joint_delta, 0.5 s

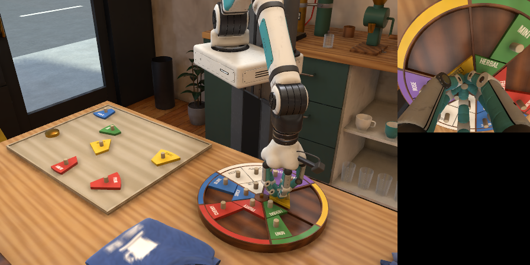R joints -70 52 79 0 49 112, 278 595 57, 0 -1 -100, 74 -67 0, 7, tips 0 -10 147, 11 -3 147, 7 10 147, -7 10 147, -11 -3 147. Torso joints 758. Base. Camera 803 1179 637, -40 -79 -47, -88 47 -3

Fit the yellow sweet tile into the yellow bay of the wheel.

R499506500501494515493t500515491i480508487m489482487r513483487l517506489 B500500500
